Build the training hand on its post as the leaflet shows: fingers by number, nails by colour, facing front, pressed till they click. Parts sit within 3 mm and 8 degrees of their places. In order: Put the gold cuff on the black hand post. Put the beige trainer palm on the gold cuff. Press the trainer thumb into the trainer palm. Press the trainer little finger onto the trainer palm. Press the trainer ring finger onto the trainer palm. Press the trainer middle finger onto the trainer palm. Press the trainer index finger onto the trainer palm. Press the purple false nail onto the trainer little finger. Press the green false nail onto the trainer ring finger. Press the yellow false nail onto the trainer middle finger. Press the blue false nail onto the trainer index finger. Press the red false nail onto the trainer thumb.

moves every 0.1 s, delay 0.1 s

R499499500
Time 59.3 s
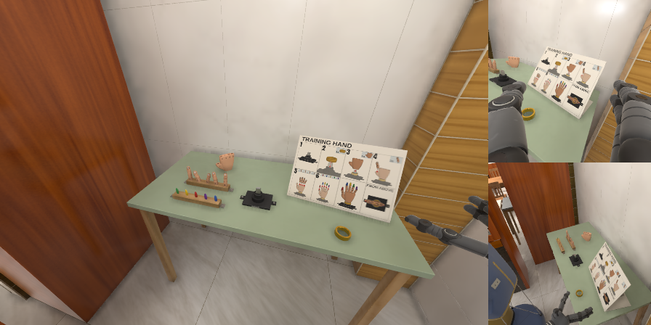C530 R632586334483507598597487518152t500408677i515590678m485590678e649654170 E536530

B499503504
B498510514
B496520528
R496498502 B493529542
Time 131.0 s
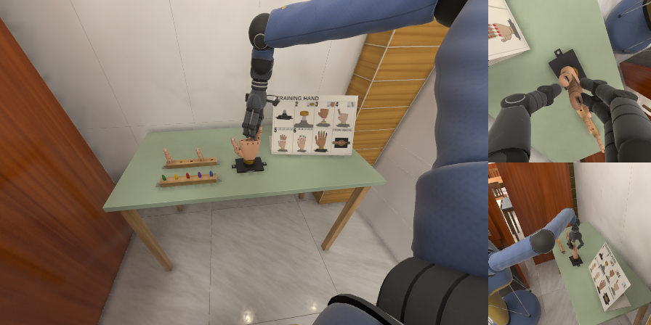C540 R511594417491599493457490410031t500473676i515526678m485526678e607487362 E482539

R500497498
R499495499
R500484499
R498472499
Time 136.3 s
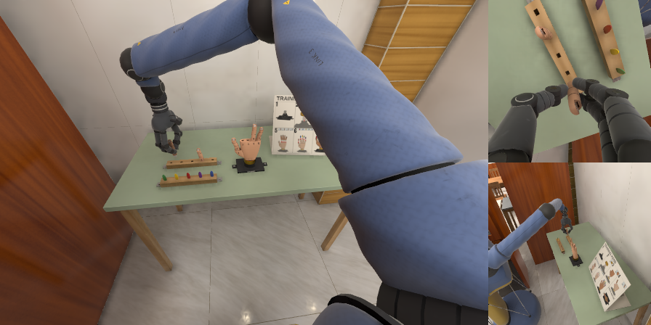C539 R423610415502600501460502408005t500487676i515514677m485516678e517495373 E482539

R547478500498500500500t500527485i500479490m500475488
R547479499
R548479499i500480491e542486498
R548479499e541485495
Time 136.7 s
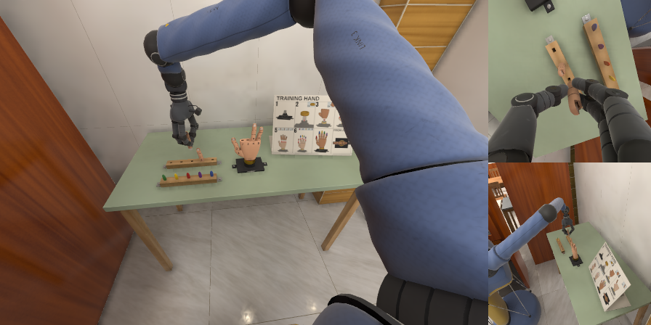C540 R444601415501600500460500408004t500488675i515513677m485516678e538488374 E482539

R548478500498500500500e542488495
R548479500e542490494
R548479500
R547479499
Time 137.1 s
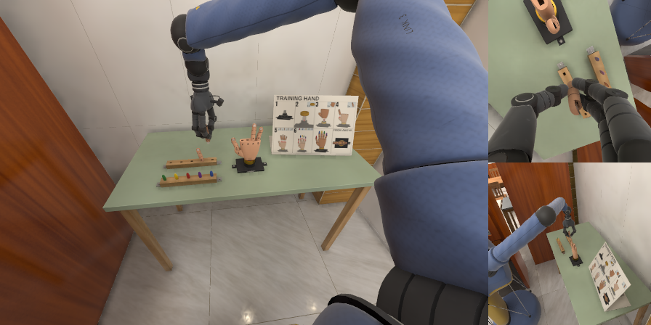C540 R465593415500600498460498408004t500488675i515513677m485516678e558481371 E482539

R547478499499500499500
R548478499498500500500e538491488
R548481500
R548484500
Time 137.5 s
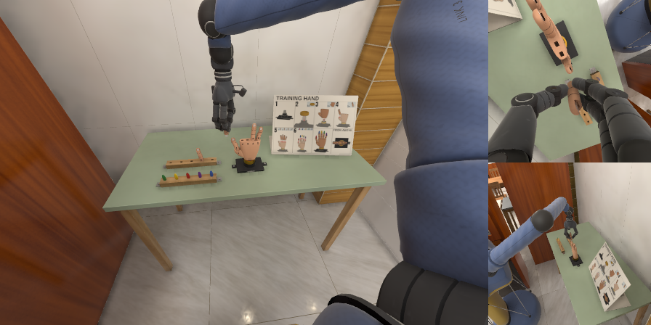C540 R486584415499600497460497408004t500488675i515513677m485516678e577477366 E482539

R543494500499500499500
R536506500
R523514500499500499500e516508500
R511517499t500522489i500484493m500478490
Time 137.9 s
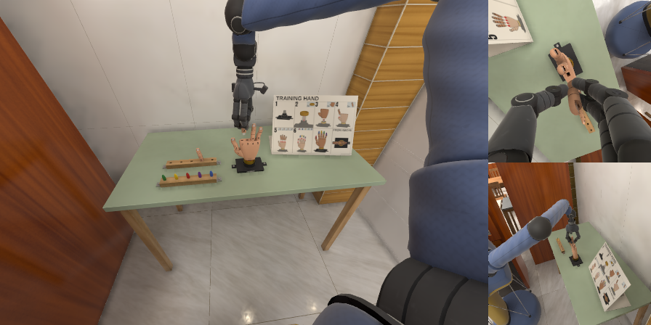C539 R503584416499600496460496408004t500488675i515513677m485516678e593478362 E482539

R503511499t500518492i500487495m500481492
hold
hold
hold
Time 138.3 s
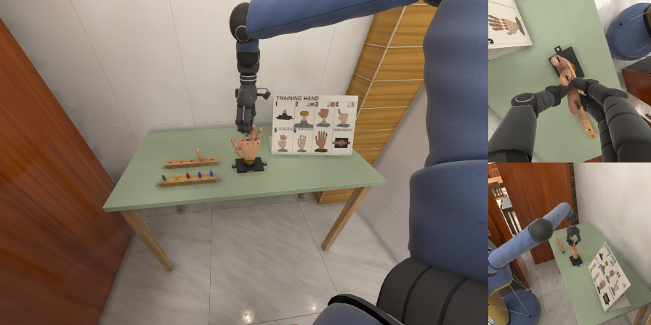C540 R505588416500600495460495408005t500487676i515513677m485516678e595480362 E482539

hold
hold
R499499499501499500500
R500499499503497500500
R501499498503497500500
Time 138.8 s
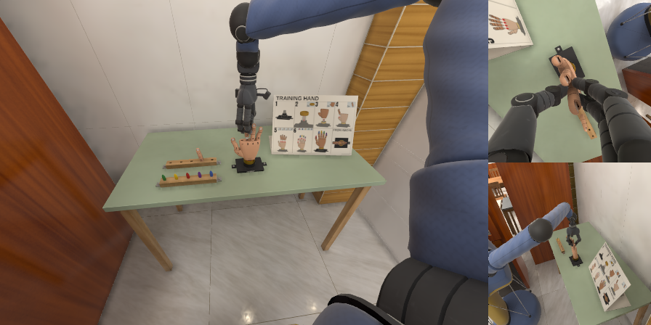C540 R505588416500600496461496408005t500487676i515513677m485516678e595479362 E482539

R501500498
hold
R499501499
R499502499
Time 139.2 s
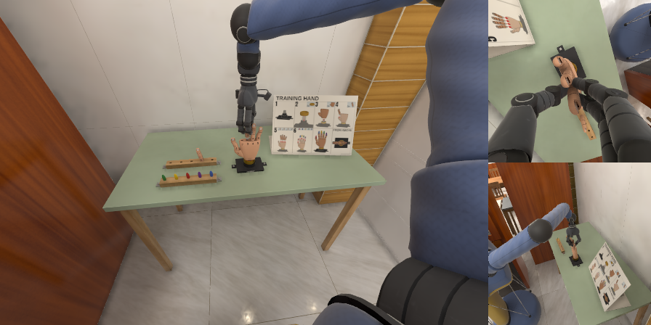C539 R505589416500600498463498407005t500487676i515513677m485516678e596480362 E482539

R499503498
R500504498
R500504499
R499504499
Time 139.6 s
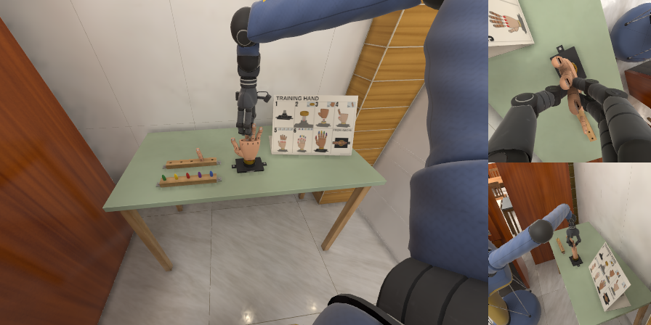C539 R505591416500600498463498407005t500487676i515513677m485516678e596480363 E482539

R499504499
R499504499
R499504499
R499505498t500520491i500486494m500479491
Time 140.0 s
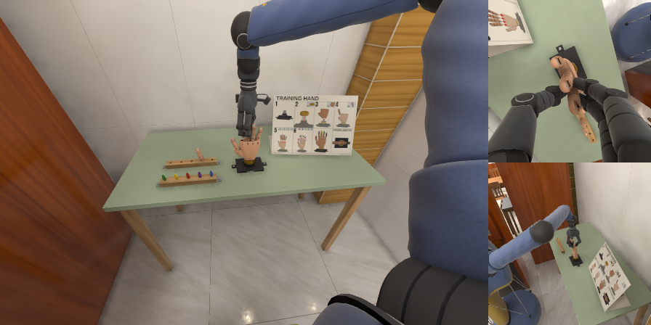C539 R505593416500600498463498407005t500487676i515513677m485516678e596482364 E482539

R500507499t500523488i500484492m500477489
R500509499t500525487i500482492m500475488
R499511499t500528484i500480491m500476489
R499499499
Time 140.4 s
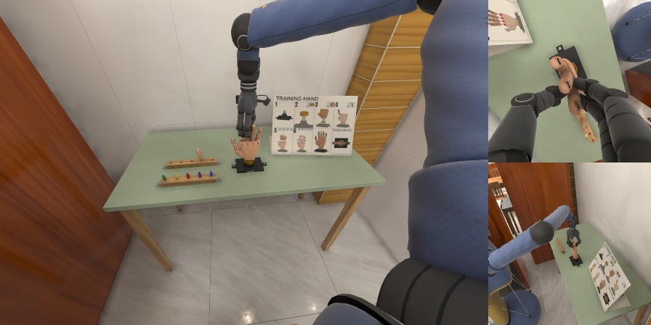C539 R505594416499600498463498407004t500488675i515513676m485515677e596483364 E482539

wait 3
R499499499
hold
hold
R499497499
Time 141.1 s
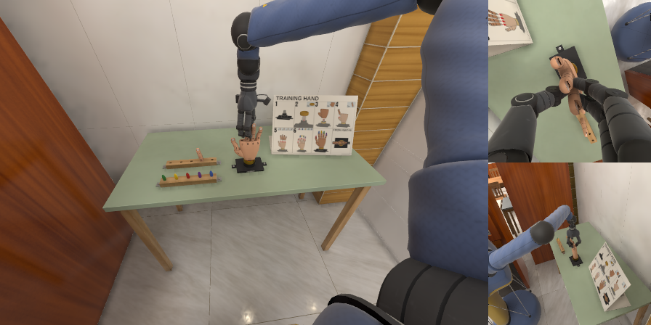C539 R505593416500600498463498407004t500488675i515513677m485516678e596482364 E482539

hold
Rt500525486i500482491m500477490
Rt500526486i500481491
Rt500527485i500480491m500476489
hold
Rt500514493i500490495m500487495
Rt500500499i500499500m500499500
Rt500499500i500501500m500501500
Rt500498500i500503500m500502500
Rt500497500i500504500m500503500
Rt500491500i500509500m500508500
R499498498t500490501i500512501m500510500
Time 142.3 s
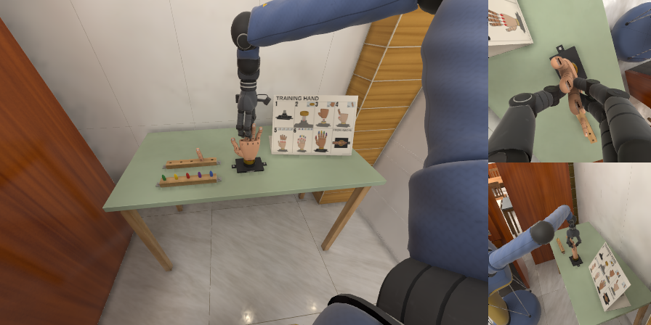C540 R505593416500600498463498407010t500484675i515515677m485519678e596482364 E482539

Rt500492501i500512501m500509500
Ri500505501m500502500
Rt500498500i500500501
Ri500498500m500497500
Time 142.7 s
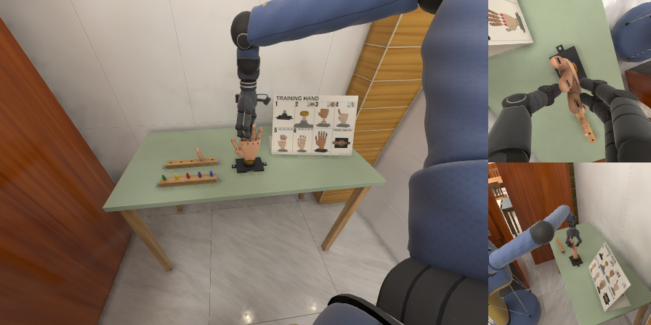C540 R505593416500600498463498407031t500474676i515527678m485527678e597482364 E482539

Rt500499500
Rm500499500
R499497499
R499489499
R499477498
R496464498e495484491
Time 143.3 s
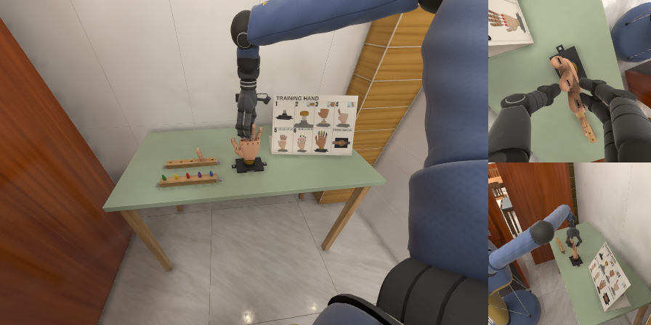C540 R505592416500600498463498407030t500473676i515526678m485526678e596482363 E482539

R491456498e487477489
R478467499500500498500e470471490
R461494501501501497500e453482502
R449517502501501497500e447499514
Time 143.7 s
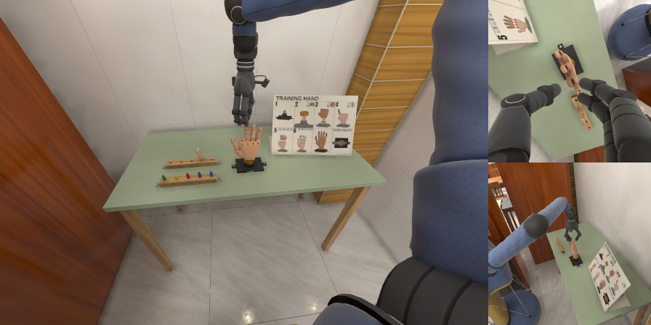C539 R500577416500600498463498407030t500473676i515526678m485526678e590472358 E482539

R449527502501501497500e449510519
R451528501501501497500e450514518
R452528500502501498500e449516517
R451528500502501498500
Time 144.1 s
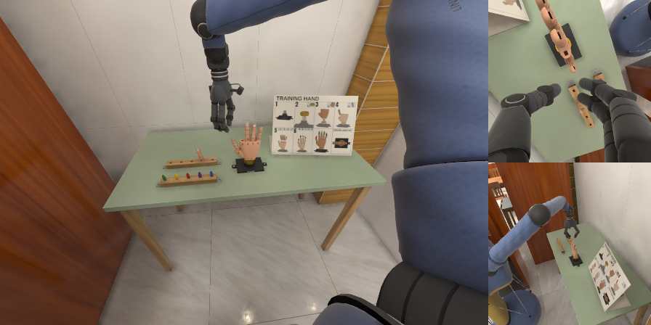C540 R480586417505600499462501408030t500473676i515526678m485526678e567473364 E482539

R451528500502500498500
R452531500502500497500
R455534501502501497500
R464537500e457526510
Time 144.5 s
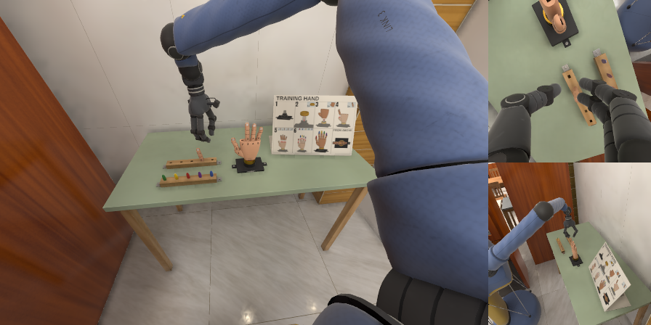C540 R459599418510599501461505408030t500473676i515526678m485526678e544480370 E482539

R479540500501500499500e476531514
R492538500501500500500
R498532500
R500520499
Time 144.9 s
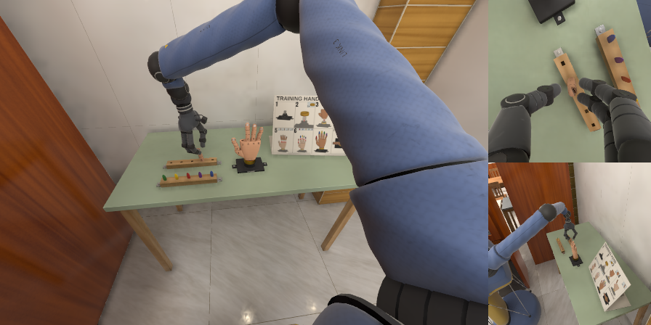C540 R449616419513599502460507408030t500473676i515526678m485526678e531492375 E482539

R500507498
hold
hold
hold
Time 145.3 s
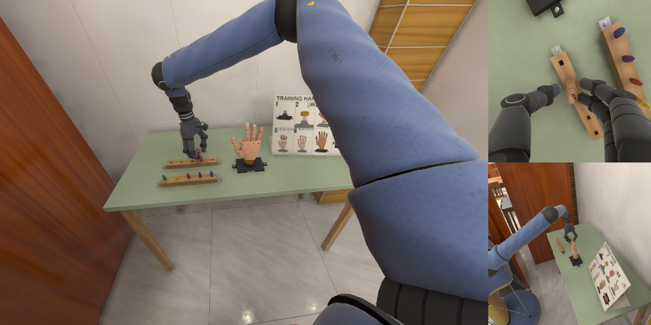C540 R449621419512599502460507408030t500473676i515526678m485526678e531495376 E482539

R501506500t500504500i500495500m500495500
R502512500
R501509500t500504500i500495500m500495500
Rt500504500i500495500m500495500
